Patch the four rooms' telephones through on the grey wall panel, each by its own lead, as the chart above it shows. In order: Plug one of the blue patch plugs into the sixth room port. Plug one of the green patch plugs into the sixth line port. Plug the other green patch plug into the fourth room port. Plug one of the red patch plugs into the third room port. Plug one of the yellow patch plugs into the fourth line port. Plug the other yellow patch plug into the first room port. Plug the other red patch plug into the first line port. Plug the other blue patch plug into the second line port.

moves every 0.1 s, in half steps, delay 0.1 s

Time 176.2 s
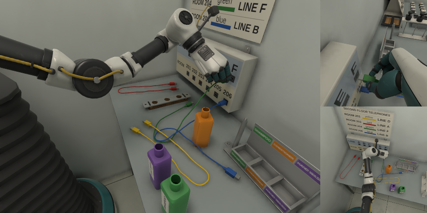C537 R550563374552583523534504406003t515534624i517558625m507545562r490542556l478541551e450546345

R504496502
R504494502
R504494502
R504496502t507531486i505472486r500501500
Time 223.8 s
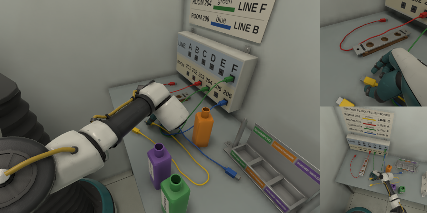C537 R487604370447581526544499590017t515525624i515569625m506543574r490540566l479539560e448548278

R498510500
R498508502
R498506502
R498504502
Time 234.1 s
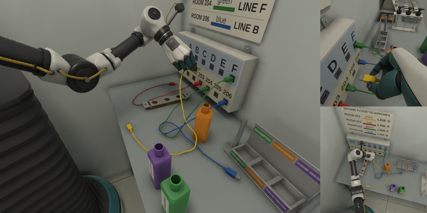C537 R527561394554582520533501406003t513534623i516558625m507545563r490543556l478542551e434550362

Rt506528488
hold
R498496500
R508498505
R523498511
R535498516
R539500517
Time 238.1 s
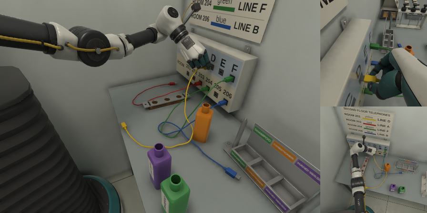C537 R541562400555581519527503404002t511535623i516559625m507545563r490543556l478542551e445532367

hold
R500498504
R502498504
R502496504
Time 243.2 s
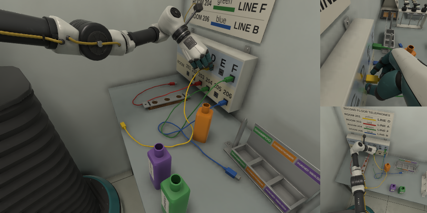C537 R543563401556581517525503403010t514529624i515566626m506542573r490541566l479539559e447526369

R490494499500516500500l500500501
R490494495500514502500
R490494495e513436511
R494492496500504500500
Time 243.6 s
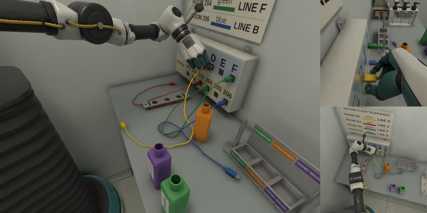C537 R542563401557582511514504401011t514529624i515566626m506544574r490541566l478539560e450512372

R494496496
hold
Rt501505500i501493500
hold
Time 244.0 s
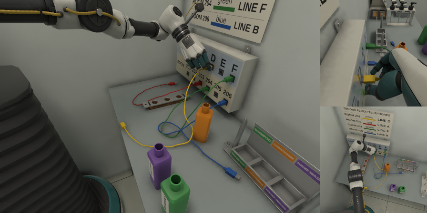C537 R542563401557582511513504401010t514529624i515566626m506544574r490541566l478539560e450511372

Rt501505500i501492499
Rt500501500i500496499
Rt501512496i502485495m500500499r500500499l501500499
Rt502524491i504476490m500500497r500500497l501500497
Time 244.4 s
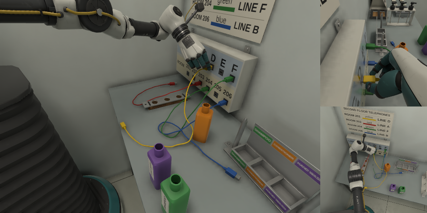C537 R542562401557582511513504401005t515532625i516561626m506544574r490541566l478539560e450511372

Rt504531486i506469485
Rm500500497r500500497
Rt504530487i505469485m500500497r500500497l501501497
Rm500500497
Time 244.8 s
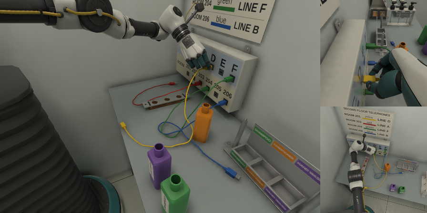C537 R542563401557582511514504401002t514534624i516559626m506544571r490540563l479539557e450511372

Rm500500497r500500497
Rm500500497r500500497l500500498
hold
Rt505530486i506470485m500500497r500501497l500500498
hold
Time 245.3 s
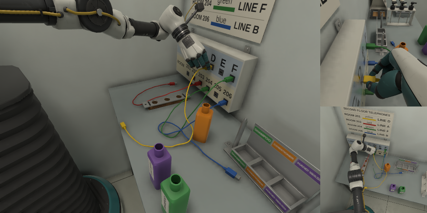C537 R542563401557582511514504401003t514534624i516559626m506544566r490541558l479540553e450511372

hold
Rm500501498r500501499l500501499
hold
hold
R496494496m500500499r499501499l500501499
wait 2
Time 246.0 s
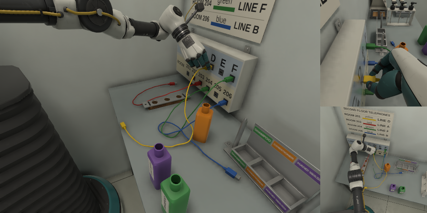C537 R542562401557582511513504401003t514534624i516559626m506545563r490542556l478542551e450511372

hold
hold
R494496496
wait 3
Rt503516495i503484494
Rt500499500i500499500
Rt500498500i500502500
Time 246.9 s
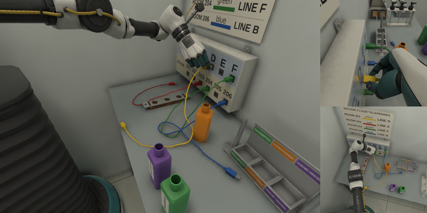C537 R542563401557582510513503401004t514534624i516559626m506545563r490542556l478542551e450511372

Rt500496500i499504500
Rt500496500i499506499m500500502r500499502l500499501
Rt501496500m500497504r501497503l501497503
Rt500499500i499503500m500500505r500498506l501498505
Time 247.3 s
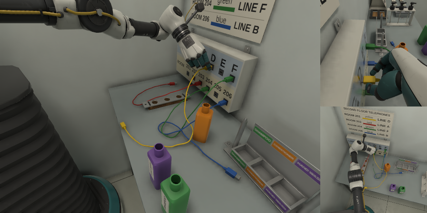C537 R542563401557582510513503401011t514528624i515565625m507544565r490541558l478540552e450511372

R494494498t501500500m500498506r500499504
R496496500500498496500i500499500m500501507r500500503l500500503e498526498
R496498502501496490500r500500502l500501503e485574489
R492502499503496484500r500500502
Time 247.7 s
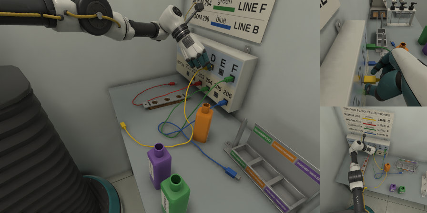C537 R542562401559580511514503401011t515528624i515566626m507543572r490540562l478539556e448518371

R490502495504494476500m500500502r500500502l500500502
R490500495504492474500r500500502
R492500497503494478500r500500502l500500501
R494498498501496484500r500500502l501500501
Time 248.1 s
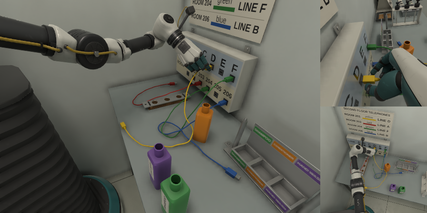C537 R541563400569570516519504402011t515528624i515565625m507543574r490540564l478539558e443534367

R496498500
hold
hold
Rt500505500i500495500
hold
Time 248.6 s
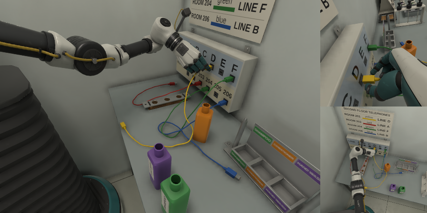C537 R541563400572567517520503402011t515528624i515565625m507543574r490540566l479540559e441538366

Ri501495500
Rt500504500i501494500
Rt500505498i501494498
Rt502518493i503481492m500500498r500501498l500500498
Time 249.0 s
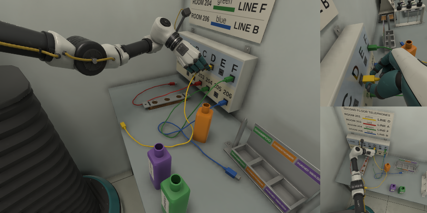C537 R541563400572567517520503402005t515532625i516561626m507543574r490540566l479540559e441538366

Rt504531486i506470484m500500497r500500497
Rt504535483i506468482l500500497
Ri506469483m500500497r500500497
Rt505534484m500500497r500500497l501501498
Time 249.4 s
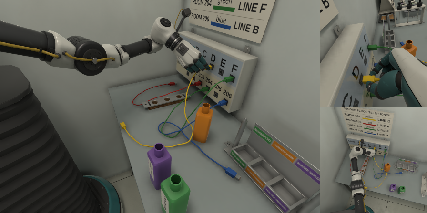C537 R541563400572567517520503402002t515533624i516558625m507544572r490540564l479540557e441538366

Rm500500497l501501498
Rm500500497r500500497l501501498
hold
R498496500m500500497r500501497l500500498
R502496502
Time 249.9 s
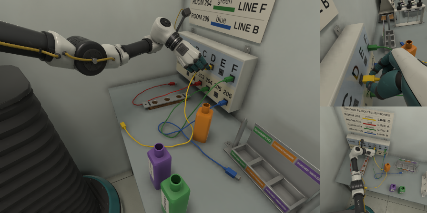C537 R541563400572567517520503402002t515534624i517558625m507544567r490540559l479541554e441538366

R506496506m500500497r500501498l500500498
R509496507
R511496509
R513496509t507532485i506467483m500501498r499501499l500501499
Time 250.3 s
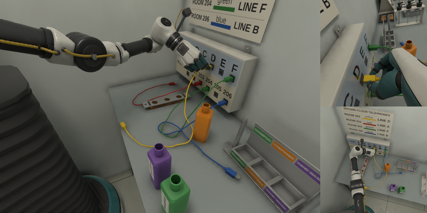C537 R542563401572567517520503402001t513535623i516559625m507544564r490541557l479541552e442536366

hold
R513498507
R515498509t509530486i507466482r500501499
hold
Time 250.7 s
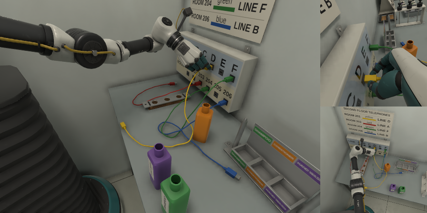C537 R543563401572567517520503402001t512536623i516560625m507545563r490542557l478542551e443534367

R510498505
R512498503
R514498503
R516498505t510530486
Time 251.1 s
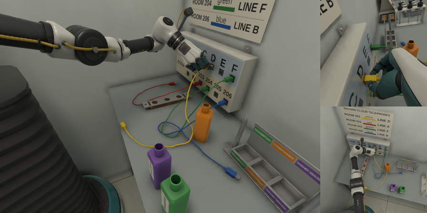C537 R543563402572567516520503402001t512536623i516560625m507545562r490543556l478542551e444532368

R516498505t507531485
R518498505
hold
hold
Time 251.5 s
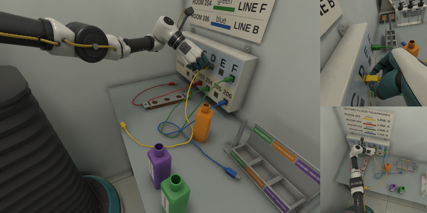C537 R544563402572567517520503402000t509537622i516560625m507545562r490543556l478542551e445530368

hold
R502500500500500500500
R500500496
R498500494
